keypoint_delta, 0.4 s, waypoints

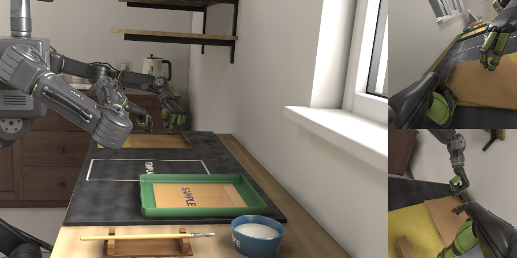R -192 364 1465, 13 99 11, 71 -17 68, 96, tips 15 -12 123, 23 102 125, 6 105 125, -10 40 66, -21 39 60. L -73 384 1601, -5 96 -28, -67 18 72, 0, tips 21 -44 80, 17 -48 124, 6 -44 74, -10 -40 66, -22 -39 60. Base. Camera 413, 1 22 97, 100 -6 0

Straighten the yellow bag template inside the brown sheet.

R493485502511495515485505477t500517502i500490500m500488500r500500500l500500500 L501509499497500501497501501t501500500i498491502m500500501r500500500l500501501 B500500500
